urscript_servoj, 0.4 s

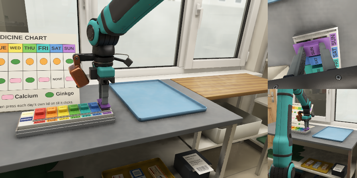R joints -9 9 110 0 61 -74, 697 101 67, 0 0 -100, -99 12 0, 29. Camera 109 324 331, 81 -48 -34, -49 -87 5
servoj([-0.1578, 0.1602, 1.9171, -0.0008, 1.0622, -1.2910])
rq_move(188)

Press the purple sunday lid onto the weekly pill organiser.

servoj([-0.1573, 0.1630, 1.9237, 0.0002, 1.0527, -1.2933])
rq_move(209)
